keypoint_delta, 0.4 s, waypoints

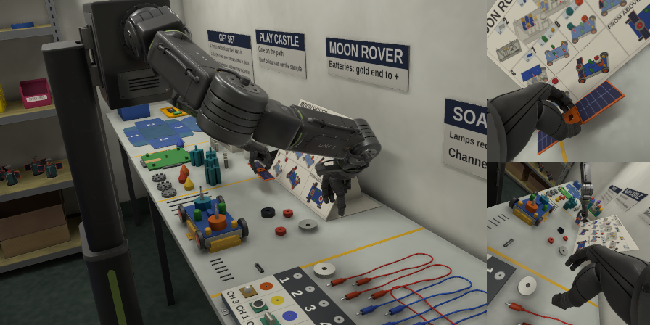R 163 469 941, 0 100 0, -21 0 98, 54, tips 13 6 105, 20 72 105, 5 72 105, -8 33 56, -18 32 50. L 6 589 1498, 0 100 0, -93 1 -36, 24, tips 12 -20 104, 20 -56 105, 6 -57 105, -8 -33 49, -18 -34 44. Base. Camera 1451, -3 35 94, 100 9 0

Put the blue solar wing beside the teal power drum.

R500500500500500495499500504t500500500i500500500m500500500r500500500l500500500 L462453451511500513487501484t501487497i499507498m500505498r500499499l500499499 B500500500
